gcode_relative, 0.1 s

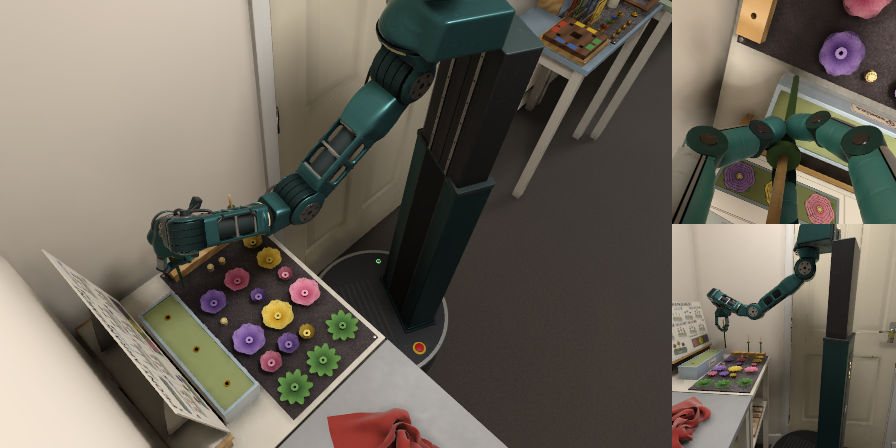R 618 69 215, 12 -13 -98, -27 95 -16, 3, tips 0 -8 152, 9 5 152, -9 5 152. Base. Camera 535 765 1249, -23 -53 -81, -94 34 5

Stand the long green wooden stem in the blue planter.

G91 G1 X-0.7 Y21.2 Z0.8 A0.1 B-0.1 C3.8 S0.0
